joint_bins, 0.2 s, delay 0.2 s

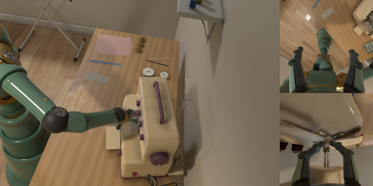R joints 41 76 -65 76 103 -26 -118, 424 -439 144, 61 12 -78, -22 98 -2, 9, tips 0 -10 96, 0 10 97. L joints 151 4 -122 67 -29 98 -41, 358 -14 566, 0 0 -100, 0 -100 0, 83, tips 0 50 96, 0 -49 97. Torso joints 453. Camera 5 -888 1069, 45 46 -77, 79 -61 10

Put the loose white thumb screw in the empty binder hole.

127 124 130 121 131 127 122 0 128 128 128 128 128 128 128 128 128 128 128 128 128 255 128 128 128 128 128 128 128
